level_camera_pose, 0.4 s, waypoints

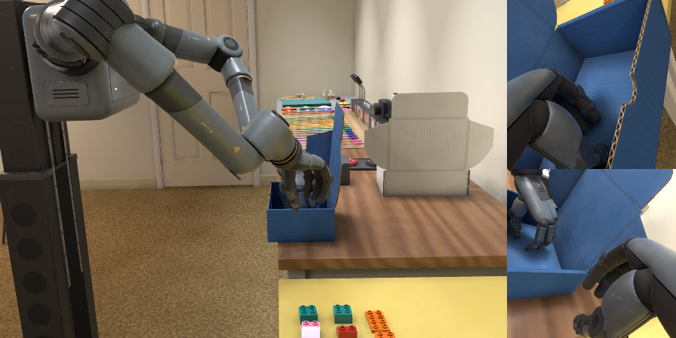R 93 334 1044, 8 98 20, 68 -20 71, 31, tips 17 23 123, 26 71 124, 6 70 124, -15 71 121. L 94 448 1271, 0 100 1, -64 0 77, 26, tips 17 -26 123, 25 -68 124, 6 -68 124, -14 -68 121. Base. Camera 1247, -1 25 97, 100 4 0
R523583511508598520568480571031t500500500i500500500m500500500r500500500 L523612568500600501436500577026t500500500i500500500m500500500r500500500 B500500500

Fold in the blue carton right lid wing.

R534583504503588548592480532038t500495500i500505500m500505500r500505500 L524616568500600502436499577029t500498500i501491502
